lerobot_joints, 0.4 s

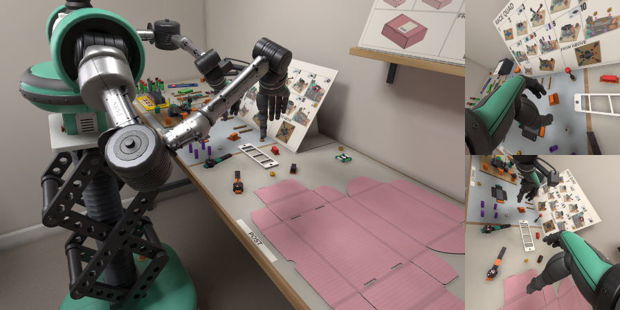R joints -8 61 31 118 92 -86 -33, 383 -360 185, 1 0 -100, 64 77 1, 96, tips 15 -12 123, 21 106 124, 4 106 125, -13 107 122, -28 104 102. L joints 92 1 -97 95 57 -105 124, 427 -83 116, 0 0 -100, -84 -54 0, 45, tips 15 -17 125, 24 -77 125, 6 -77 126, -10 -40 66, -22 -39 59. Torso joints 298. Base. Camera -61 -975 494, 43 77 -47, 87 -49 -1
{"right_j1.pos": -7.7, "right_j2.pos": 61.2, "right_j3.pos": 30.9, "right_j4.pos": 117.7, "right_j5.pos": 92.4, "right_j6.pos": -86.0, "right_j7.pos": -33.4, "right_grip.pos": 100, "right_thumb_x.pos": 15.0, "right_thumb_y.pos": -12.1, "right_thumb_z.pos": 123.1, "right_index_x.pos": 21.1, "right_index_y.pos": 105.7, "right_index_z.pos": 124.2, "right_middle_x.pos": 3.9, "right_middle_y.pos": 106.3, "right_middle_z.pos": 125.3, "right_ring_x.pos": -12.5, "right_ring_y.pos": 106.7, "right_ring_z.pos": 121.6, "right_little_x.pos": -28.2, "right_little_y.pos": 104.4, "right_little_z.pos": 102.2, "left_j1.pos": 91.8, "left_j2.pos": 1.5, "left_j3.pos": -97.3, "left_j4.pos": 94.9, "left_j5.pos": 57.1, "left_j6.pos": -105.0, "left_j7.pos": 124.5, "left_grip.pos": 47, "left_thumb_x.pos": 15.4, "left_thumb_y.pos": -16.7, "left_thumb_z.pos": 124.5, "left_index_x.pos": 23.6, "left_index_y.pos": -76.6, "left_index_z.pos": 125.2, "left_middle_x.pos": 5.9, "left_middle_y.pos": -76.6, "left_middle_z.pos": 125.6, "left_ring_x.pos": -9.7, "left_ring_y.pos": -40.2, "left_ring_z.pos": 66.1, "left_little_x.pos": -21.6, "left_little_y.pos": -39.2, "left_little_z.pos": 59.4, "t1.pos": 298.0, "forward.pos": 0.0, "left.pos": 0.0, "turn_left.pos": 0.0}

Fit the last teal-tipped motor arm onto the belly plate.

{"right_j1.pos": -7.7, "right_j2.pos": 61.1, "right_j3.pos": 30.9, "right_j4.pos": 117.7, "right_j5.pos": 92.5, "right_j6.pos": -86.0, "right_j7.pos": -33.3, "right_grip.pos": 100, "right_thumb_x.pos": 14.9, "right_thumb_y.pos": -12.0, "right_thumb_z.pos": 123.1, "right_index_x.pos": 21.1, "right_index_y.pos": 105.6, "right_index_z.pos": 124.3, "right_middle_x.pos": 3.9, "right_middle_y.pos": 106.3, "right_middle_z.pos": 125.3, "right_ring_x.pos": -12.6, "right_ring_y.pos": 106.7, "right_ring_z.pos": 121.6, "right_little_x.pos": -28.2, "right_little_y.pos": 104.3, "right_little_z.pos": 102.2, "left_j1.pos": 91.6, "left_j2.pos": -1.7, "left_j3.pos": -97.2, "left_j4.pos": 92.0, "left_j5.pos": 56.9, "left_j6.pos": -104.9, "left_j7.pos": 123.7, "left_grip.pos": 47, "left_thumb_x.pos": 15.3, "left_thumb_y.pos": -17.0, "left_thumb_z.pos": 124.5, "left_index_x.pos": 23.6, "left_index_y.pos": -76.8, "left_index_z.pos": 125.2, "left_middle_x.pos": 5.9, "left_middle_y.pos": -76.5, "left_middle_z.pos": 125.7, "left_ring_x.pos": -9.7, "left_ring_y.pos": -40.3, "left_ring_z.pos": 65.6, "left_little_x.pos": -21.4, "left_little_y.pos": -39.3, "left_little_z.pos": 59.4, "t1.pos": 297.1, "forward.pos": 0.0, "left.pos": 0.1, "turn_left.pos": 0.0}
